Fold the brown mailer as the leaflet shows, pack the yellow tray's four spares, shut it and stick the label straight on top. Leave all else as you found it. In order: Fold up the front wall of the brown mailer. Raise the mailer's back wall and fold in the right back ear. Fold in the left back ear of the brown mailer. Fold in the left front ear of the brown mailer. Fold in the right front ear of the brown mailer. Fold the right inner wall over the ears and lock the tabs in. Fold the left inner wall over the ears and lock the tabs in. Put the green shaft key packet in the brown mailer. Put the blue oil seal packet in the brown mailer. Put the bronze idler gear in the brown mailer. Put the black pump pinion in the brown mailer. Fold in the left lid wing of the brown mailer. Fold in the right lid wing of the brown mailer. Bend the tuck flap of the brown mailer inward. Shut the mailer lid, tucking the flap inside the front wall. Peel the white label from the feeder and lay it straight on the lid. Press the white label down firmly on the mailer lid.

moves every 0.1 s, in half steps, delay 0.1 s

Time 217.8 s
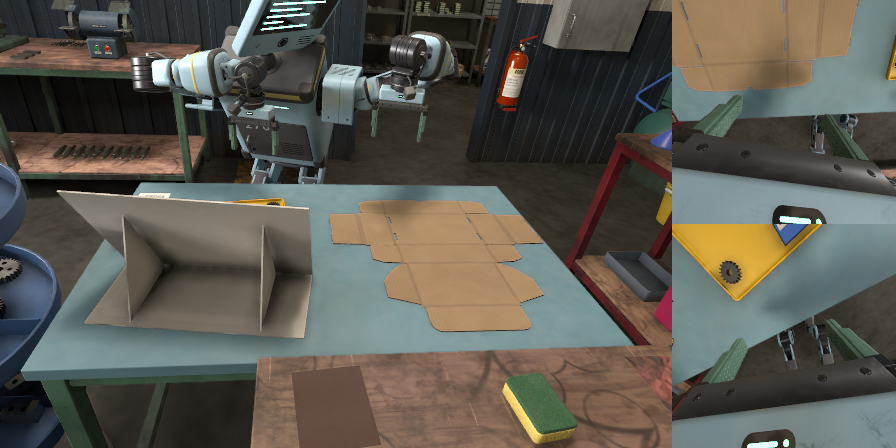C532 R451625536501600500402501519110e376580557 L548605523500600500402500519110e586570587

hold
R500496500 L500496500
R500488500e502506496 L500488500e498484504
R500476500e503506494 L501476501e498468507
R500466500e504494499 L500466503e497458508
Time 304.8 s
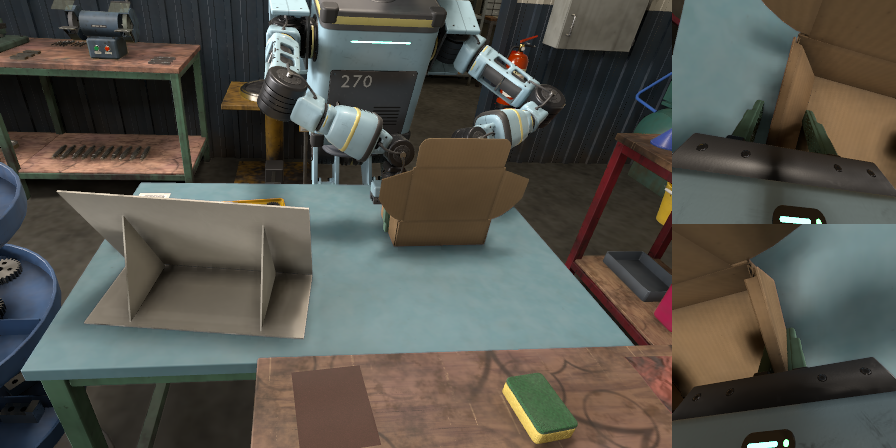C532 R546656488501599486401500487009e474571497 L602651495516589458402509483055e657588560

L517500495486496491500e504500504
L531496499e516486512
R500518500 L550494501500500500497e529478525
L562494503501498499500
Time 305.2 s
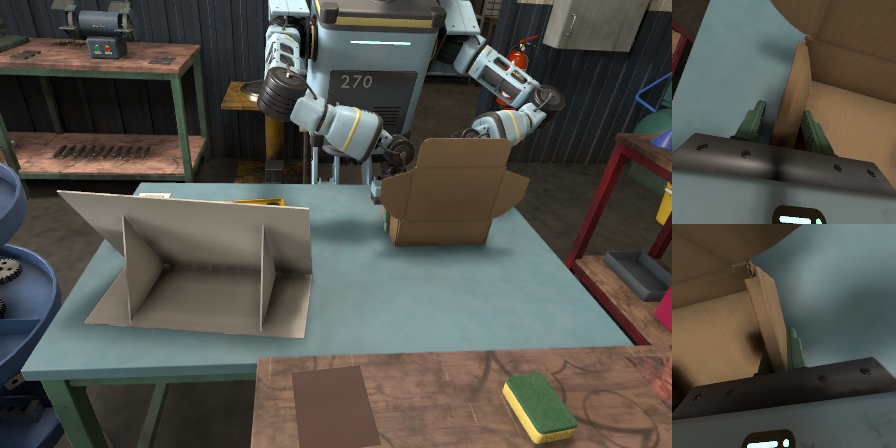C532 R547656488503599486401501487009e474572497 L604651495520585451402512481049e658588562

R489518500500502503500 L557498502
L535502500
L517516498500496494507
L514530498
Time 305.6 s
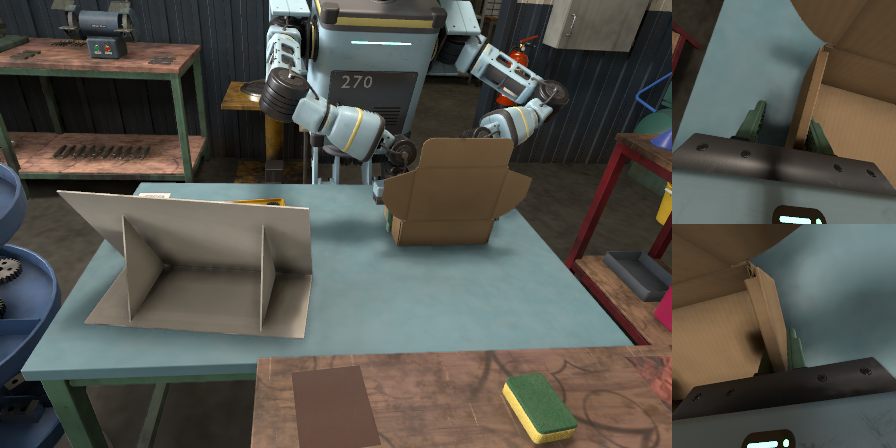C532 R548656488503599486401501487009e475572497 L610650496518585450402511482049e662585566

L513540499503496494500
L511544500
L510542499
hold
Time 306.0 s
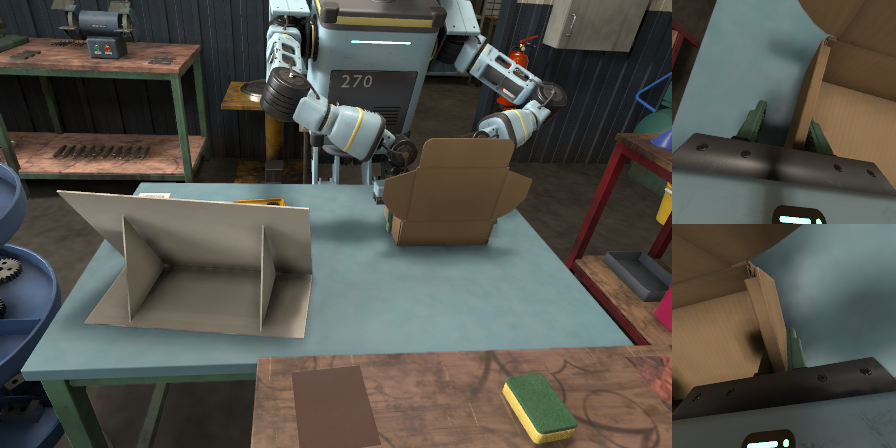C532 R548656488502599486401500487009e476572497 L610653496518586452402510482048e661587566

hold
L513536496
hold
hold
L495512491502500496490
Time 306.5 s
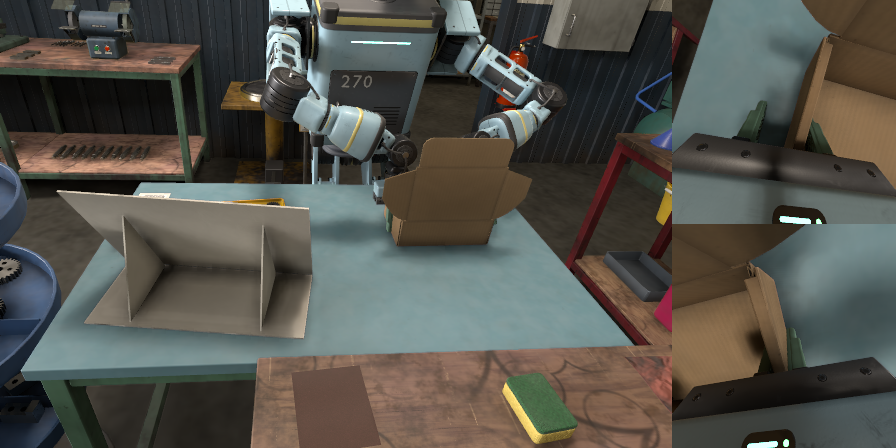C532 R548656488502599486401500488009e476572497 L610653496518586453402510482047e661587566

L478486491507502499500
R490512498 L477452499513502505492e498474480
R496508498 L482418513518502511500e513452491
R499506499500500503500 L492406524523504514500
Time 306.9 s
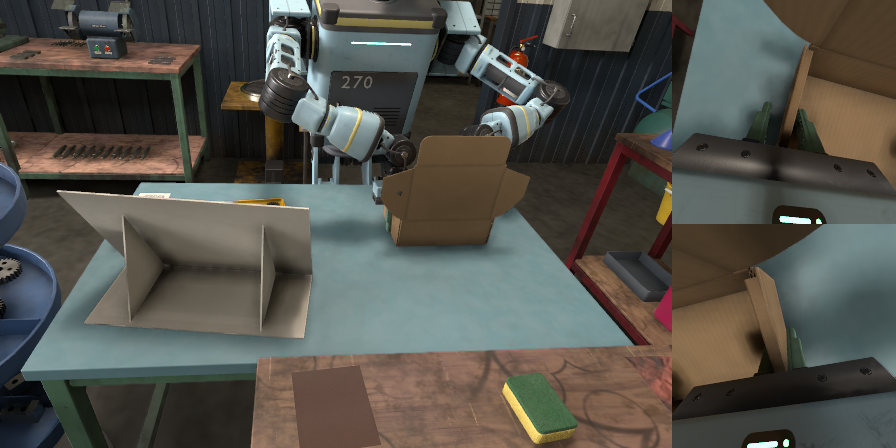C532 R548656488502599486401501488009e475572497 L606646496513591461401508485034e660585563

R496506498 L499414528526506517500
R471506492500496500500 L526432522526504517500
R441506480500494500500 L555452515523504517500
R426506475500494500500e436486499 L573472509522504518500
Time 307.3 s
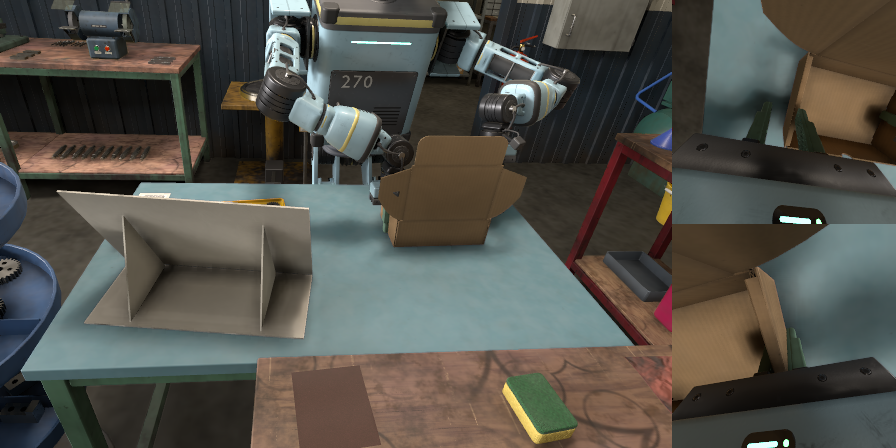C532 R544656486502599487401500486009e473572497 L610630501501597478401499489034e665575565

R425506477499494501500 L574484500521502516466
R425506477500494500500 L522484480515496516500
R425506477501494501500 L459474456509492519500
R426506475501494501500 L426472446506492522500e467504438
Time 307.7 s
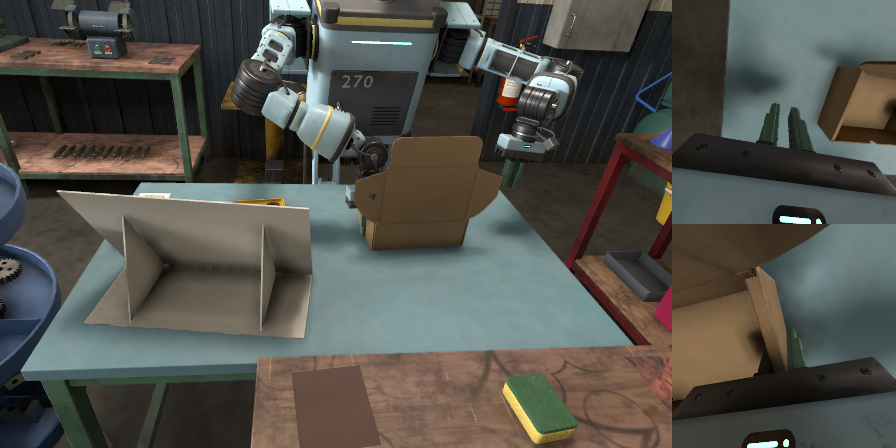C532 R529656481503599486402500481009e459569497 L618625499488599490402487487007e669570571

R427506477500494500500 L423470446506492522500e465502438
R439506480500494500500 L427472447506490522500e462504440
R454504485500496500521 L431474449505490520500
R475496490 L456484467504494513500
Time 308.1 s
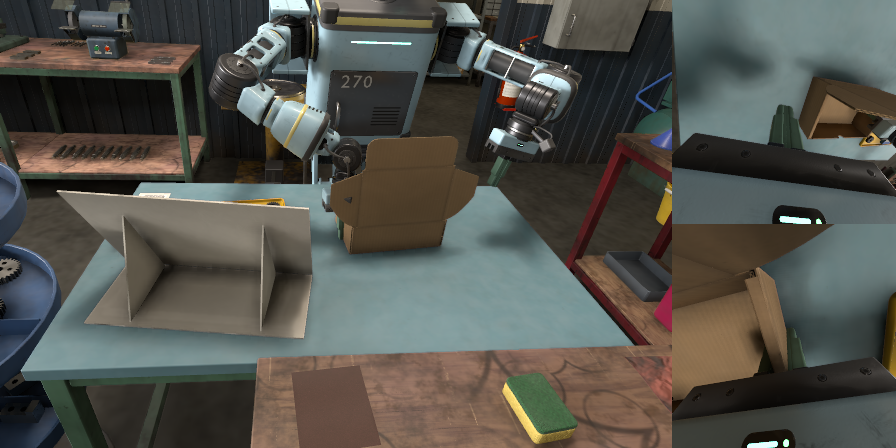C532 R515656476504599487403500476009e446567499 L603618487473596493406472480000e661571557

R493482498
R501444510494500500500e486462499 L500500500
R498408521489500500500e471442504
R492394524487502498500e463440513
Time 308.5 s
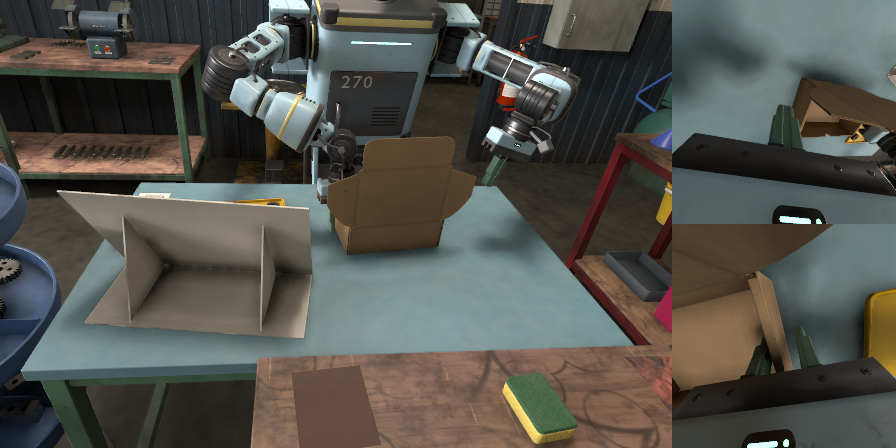C532 R513647476504599484403500476030e442563500 L599616484470595493408469478000e658571552

R482402522487502498500e457448518
R449436512486500497500e435466533
R423472505486500497500e417486546
R443492500
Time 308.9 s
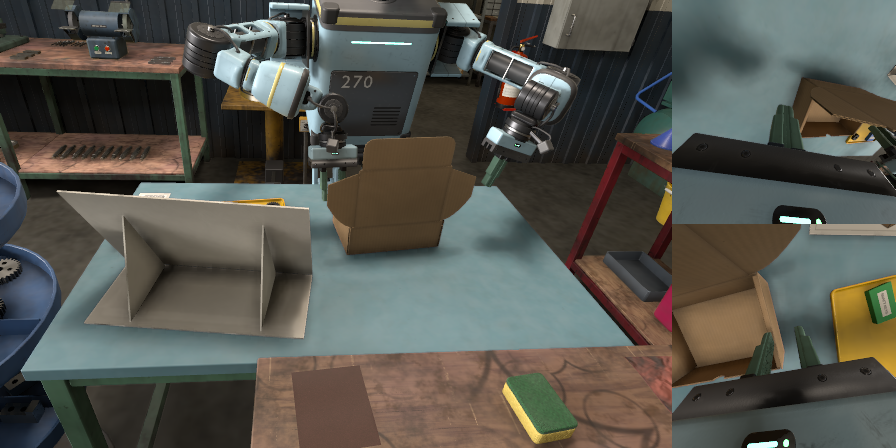C532 R505630480506596474403500477030e431552504 L599617484470595493408469478000e658572553

R480500499
hold
R501502499
hold
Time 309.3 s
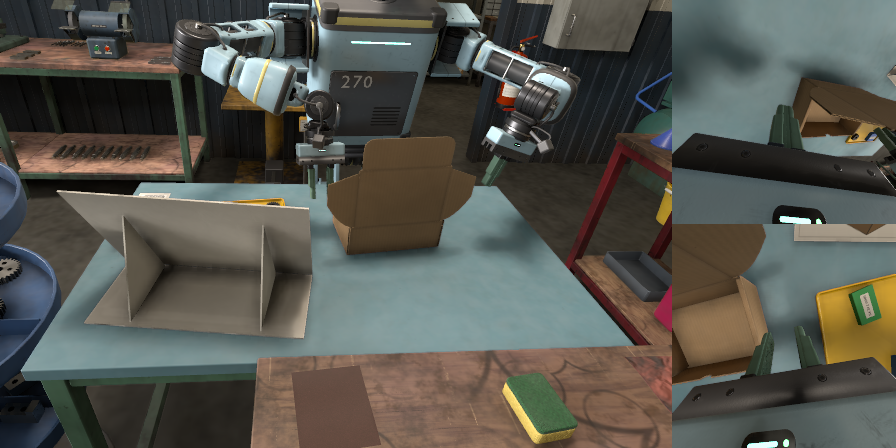C532 R500629480507596472403500477030e424551508 L599616484470595493408469478000e658571553

hold
R499502501 L499500501
R496502501 L499500501
hold
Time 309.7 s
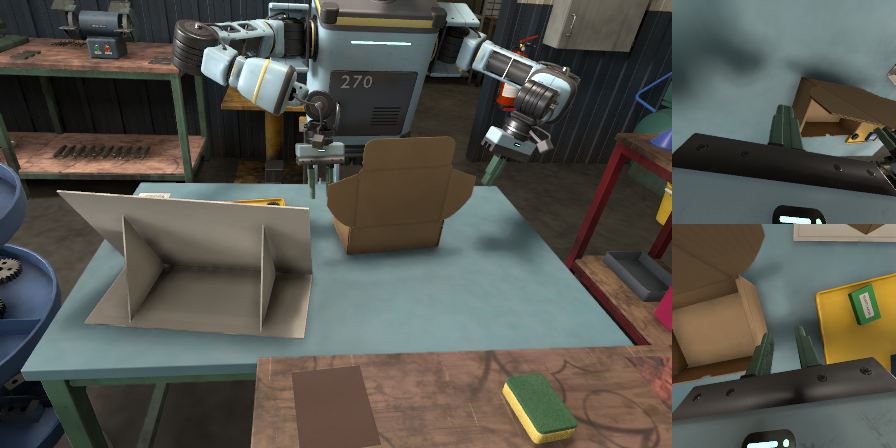C532 R499629480507596472403500477030e424551508 L599616484470595493408469478000e658571553

hold
hold
R461506490504494502500
R420510478510488505500
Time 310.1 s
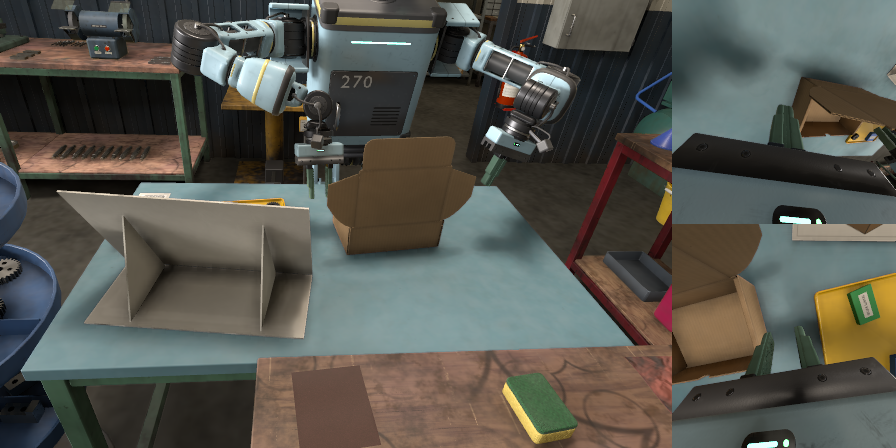C532 R498629480507596472403500476030e423551509 L599616485470595493408469478000e658571553

R401512474513486505500
R403514474513486505536e451496545
R409520475513488505500e462498538
R412530475513488505500e470506530
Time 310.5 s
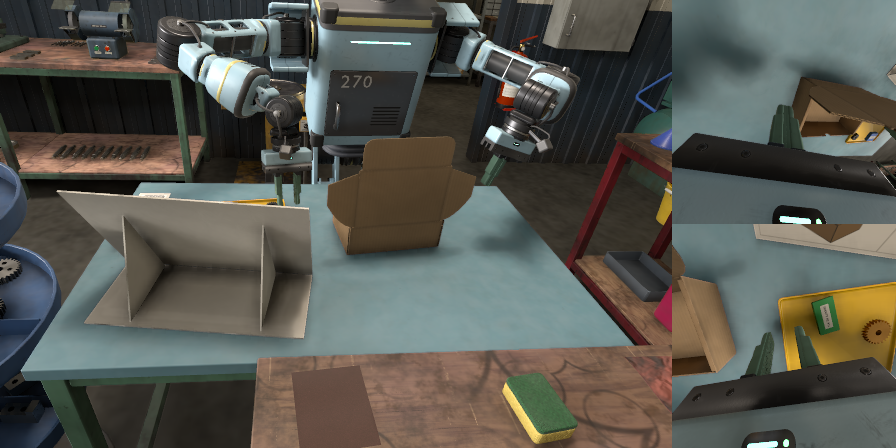C532 R480632474506598480405499468030e412551518 L598616485470595493408469478000e658571553

R415548478514486503500e481514520
R423552481511486503500
R454532488506492503500
hold
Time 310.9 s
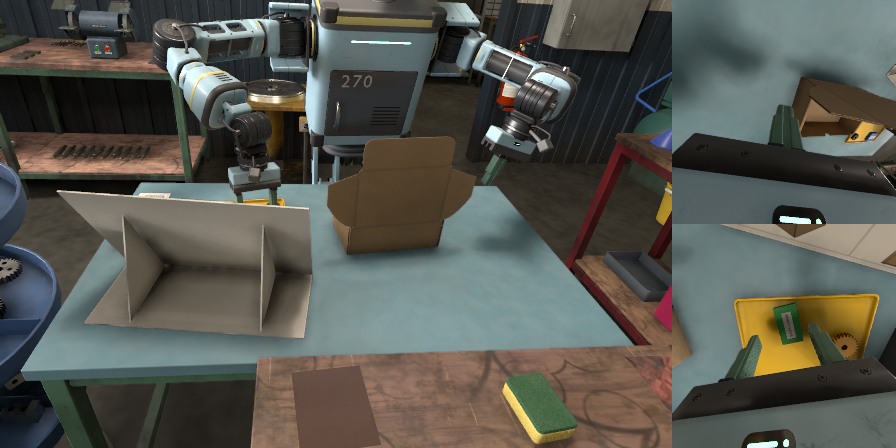C532 R460641469505599490409500458066e407554522 L599616484470595493408469478000e658571553

R501500499
hold
R500506500500500500495
R500536500
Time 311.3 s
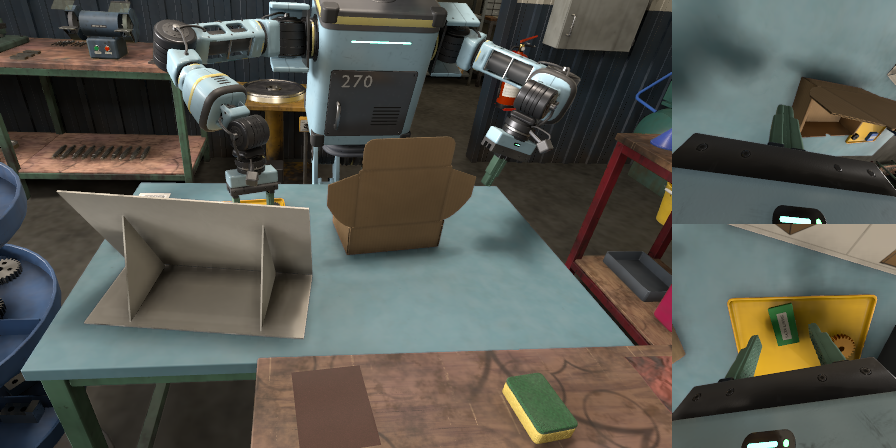C532 R460642468504599490409500458066e407554522 L599616485470595493408469478000e658571553

R500564500500500500495
R500564500
R500546500500502500497
R501524501
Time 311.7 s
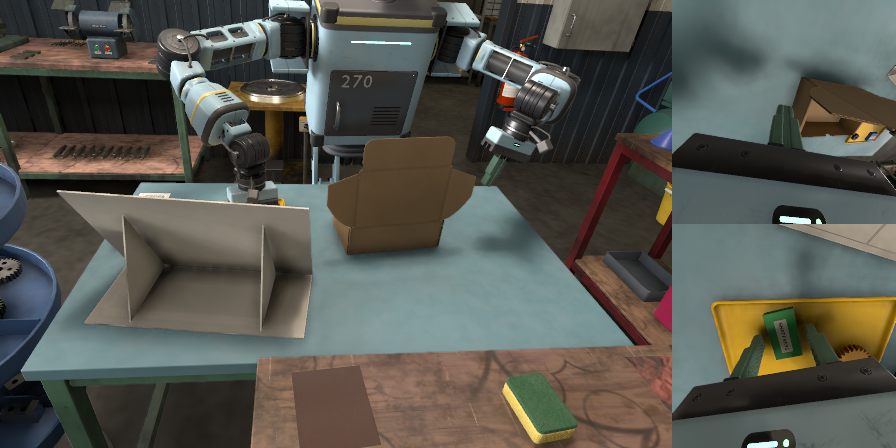C532 R460654468504599490409500458055e409559520 L599616484470595493408469478000e658571553

hold
R500500500
R500500500500500500495
hold
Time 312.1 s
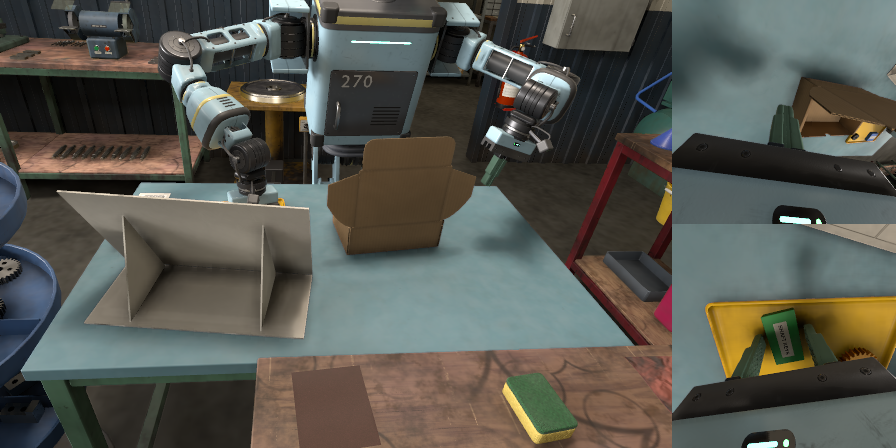C532 R460656468504599490409500459050e410560519 L599616485470595493408469478000e658571553

R500500500500500500495
hold
R500500500500500500495
hold
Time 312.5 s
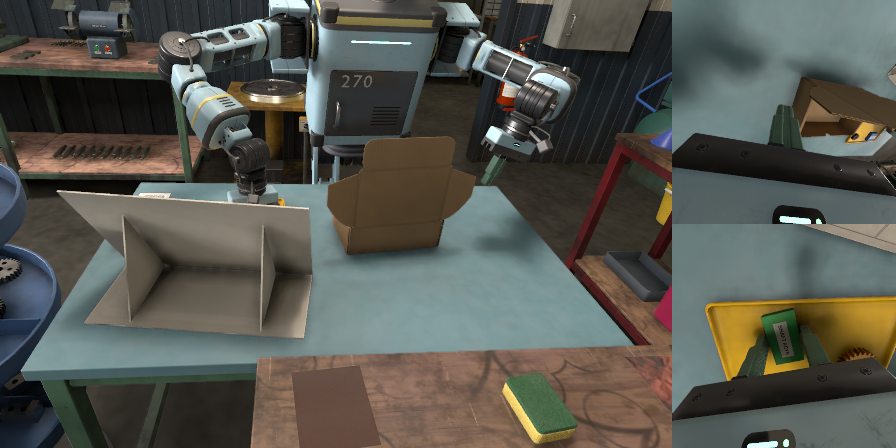C532 R460656468504599490409500459040e410560519 L599616485470595493408469478000e658571553

R500500500500500500495
hold
R500498500
R500478500e496484501
R500456500500500500505
R500444500
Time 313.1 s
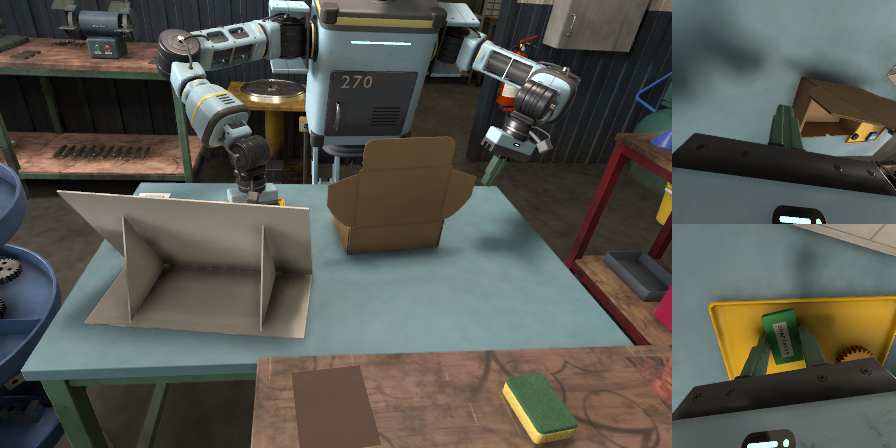C532 R460652468504599490409500459039e410559520 L599617484470595493408469478000e658571553

R499446499
R500468500
hold
R500500500
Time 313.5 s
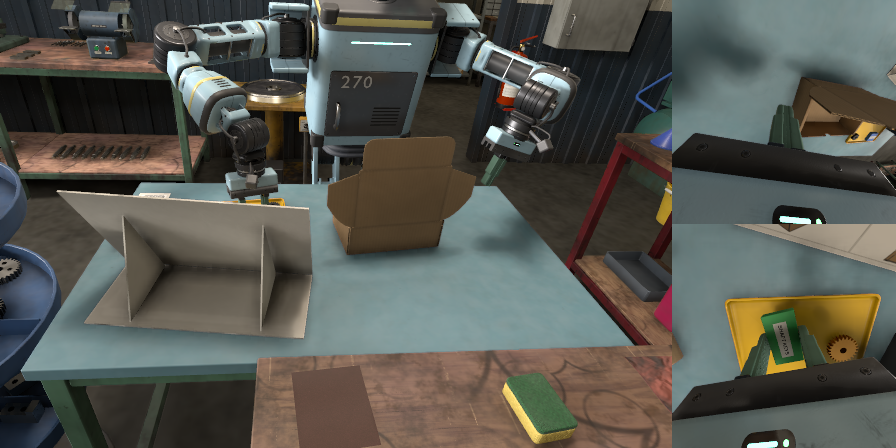C532 R460644468504599491409500459039e407555522 L599616485470595493408469478000e658572553

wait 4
R503500500
hold
hold
R500498500
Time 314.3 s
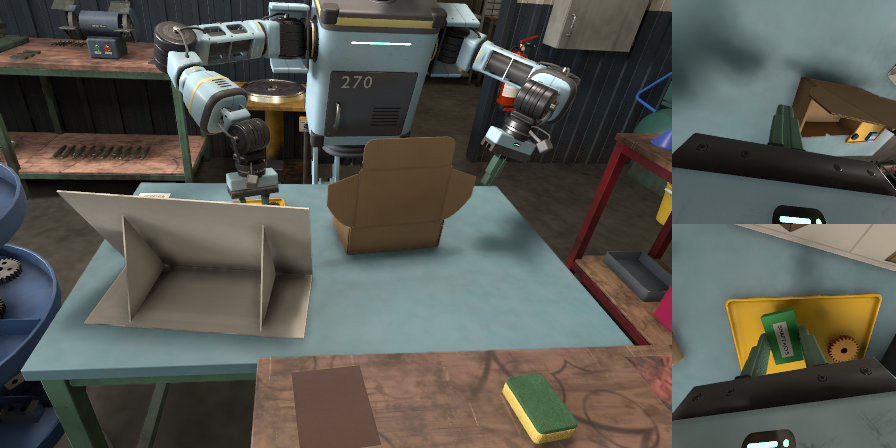C532 R460644468504599491409500459039e408555522 L599616484470595493408469478000e658572553

hold
R517482501
R548456502500504500500
R576440503500508500500e530474470
R589442503500508500500e538472462
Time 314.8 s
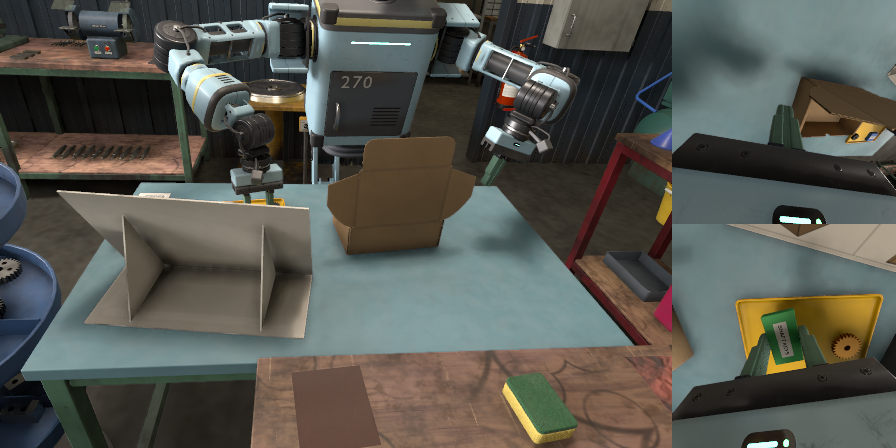C532 R465639469504599491408500460039e409554520 L598616484470595493408469478000e658572553

R595458506500508500500e549478455
R599480507500508500500e560488450
R603490503500508500500e572494448
R605498505500506500500e576498450
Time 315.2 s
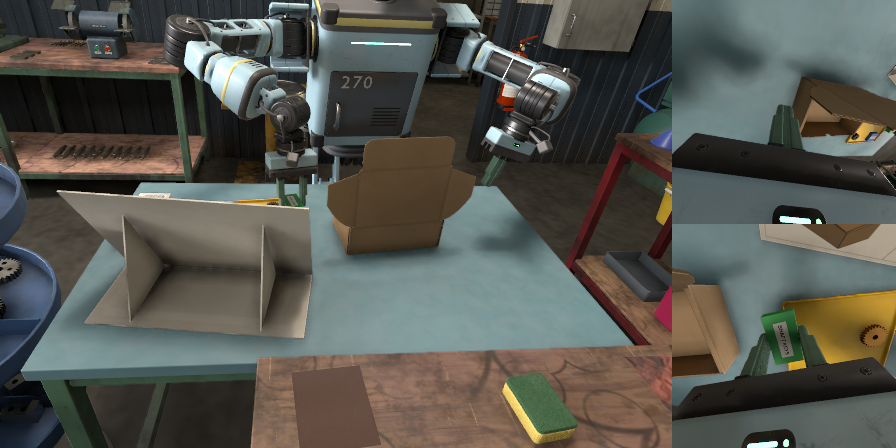C532 R486630470503599490406500466039e420549511 L599616485470595493408469478000e658572553

R606500506500506500500e580502454
R606500506499508499500e584502458
R605498505499508499500e587502464
R603502506500508500500e591506469
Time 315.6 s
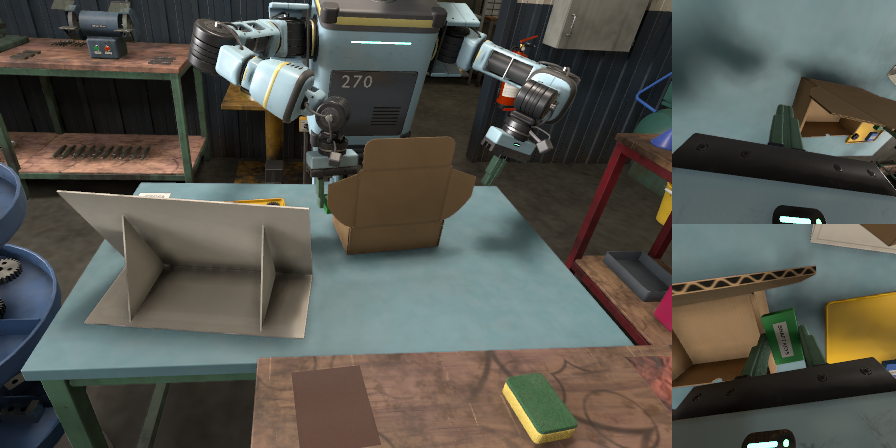C532 R509630472503599490404500471039e438549501 L599616484470595493408469478000e658571553

R596514504500506500500e587514474
R583540505500506500500e580528481
R559568505e563544489
R528586501500502497500e540552496
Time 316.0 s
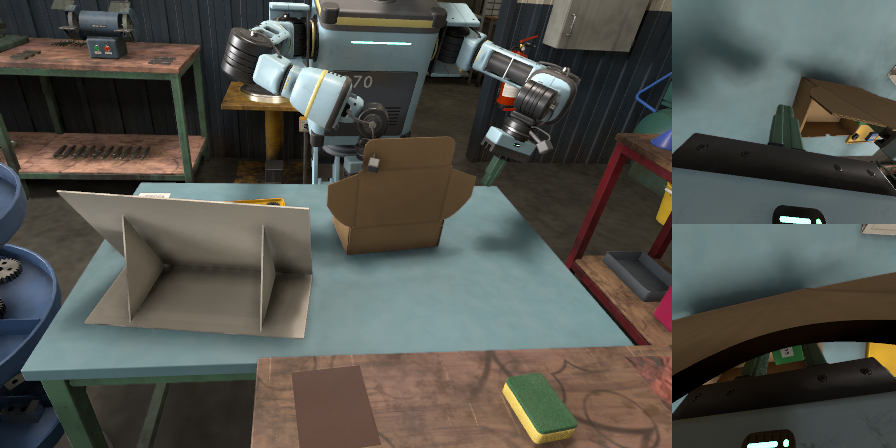C532 R527633474502600490403499475039e458553496 L599617485470595493408469478000e658572553

R506594500e521554500 L499500501
R497584500e514548503
R497556500499500501515
R500524500
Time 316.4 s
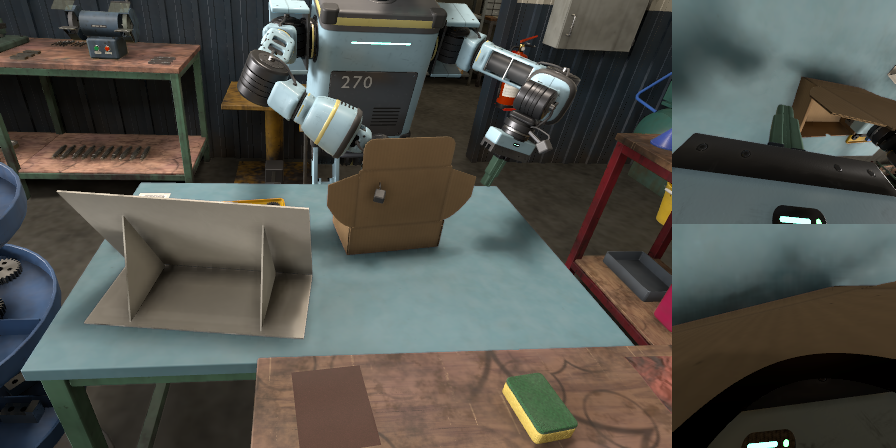C532 R533653474502600491403500477039e464564496 L598616485470595493408469478000e658572553

hold
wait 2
R497502500500500500500
hold
hold
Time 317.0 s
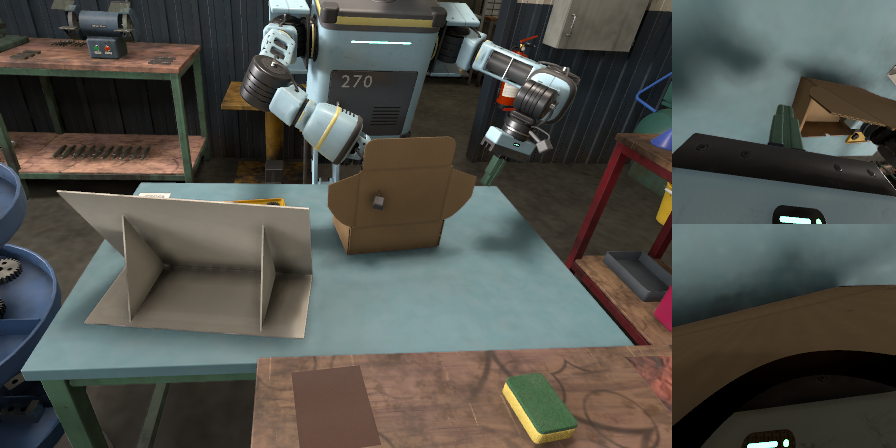C532 R533656474502599490403500477054e465566496 L599616485470595493408469478000e658571553

R497458500
R497414500
R492390500e472434499
R476402506e462438503
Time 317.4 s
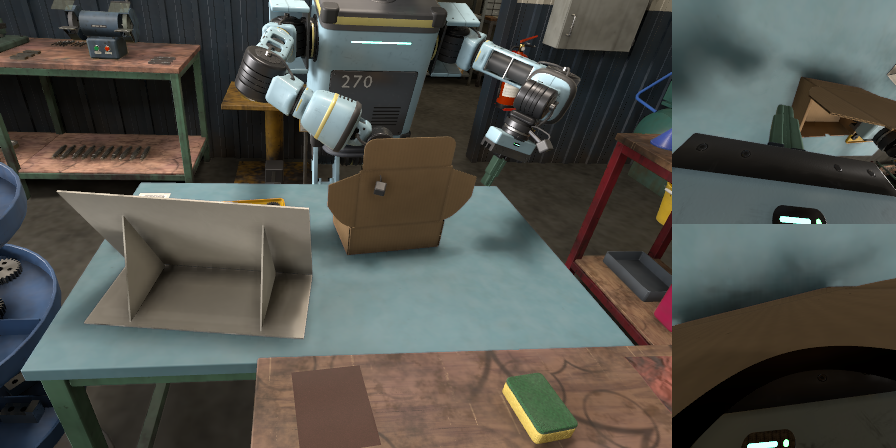C532 R533644474502599490403500477054e463561496 L599616485470595493408469478000e658571553

R447430513e439452510
R418464523500498500500e414470519
R403486527e405482527
R398498528e404492534
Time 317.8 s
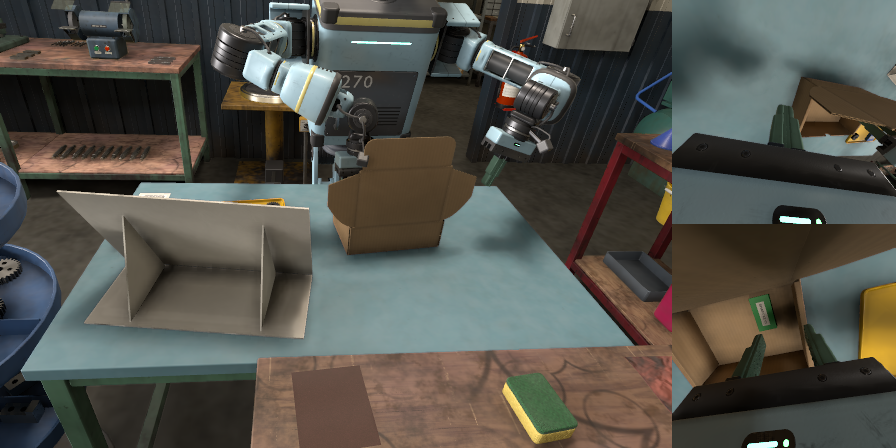C532 R519631478503599489403500476054e449550497 L599616485470595493408469478000e658571553

R398502528e405496541
R398504528501498501500e406498548
R400502530e410498555
R398502528e409500564
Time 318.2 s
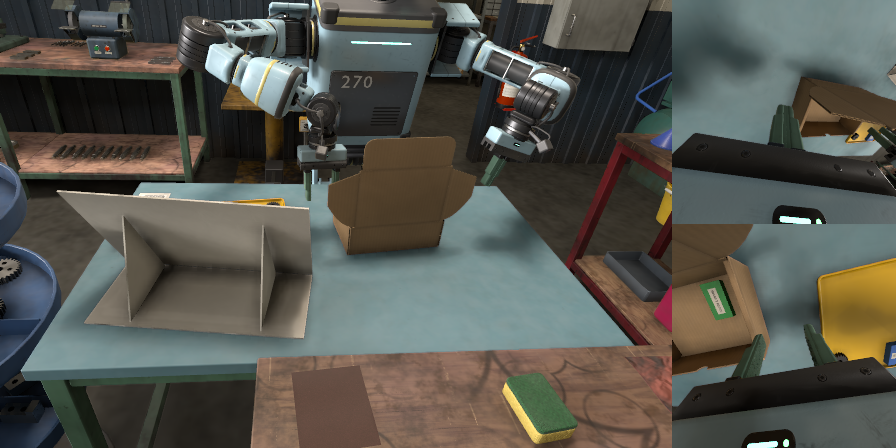C532 R497631483503599490403500475054e428549506 L599616485470595493408469478000e658572553

R398504528e413504571
R400504530500498500500e422508577
R400502527
R400506527501500501527
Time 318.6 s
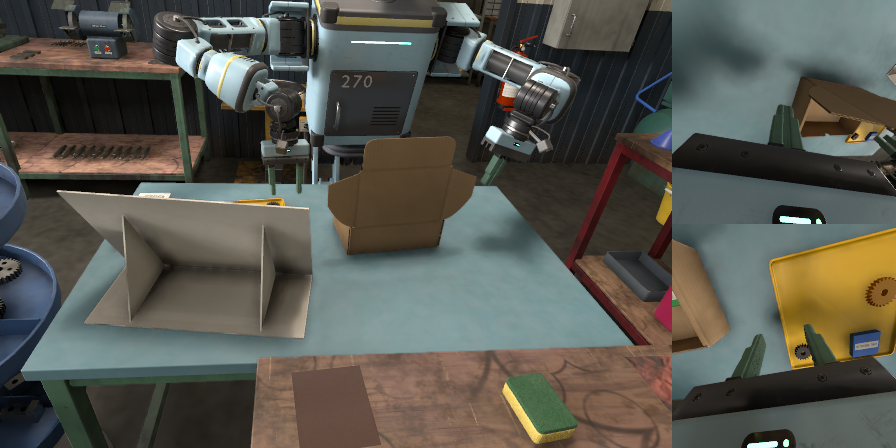C532 R474632489503599490403500474054e408550521 L599616485470595493408469478000e658571553

R400512530501500501500
R401518528
R403526527499498501500
R403530527
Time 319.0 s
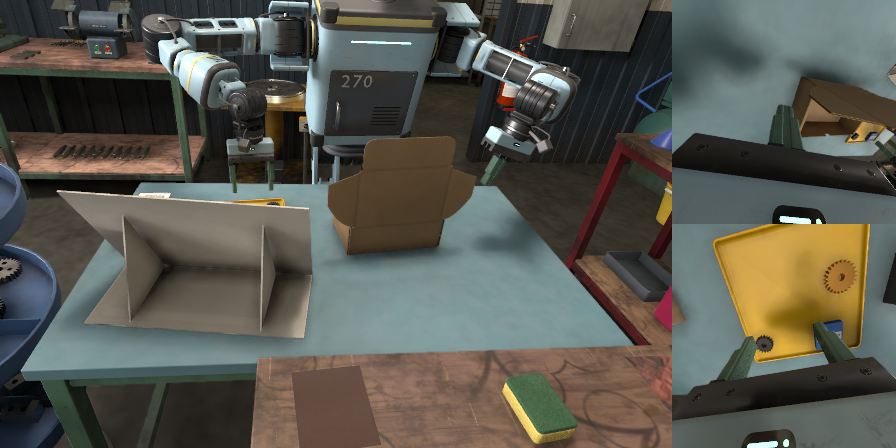C532 R452635494503599490403501474081e394554542 L599616485470595493408469478000e658571553

R403532527501498501500
R408530524
R446518515
R483506505
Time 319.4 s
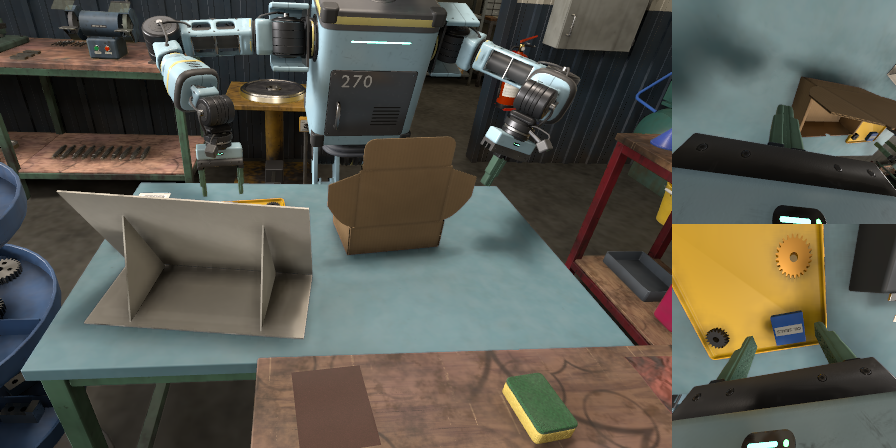C532 R434641499503599490404500472081e387558561 L599616485470595493408469478000e658571553

hold
hold
hold
hold
R501534504500504500495
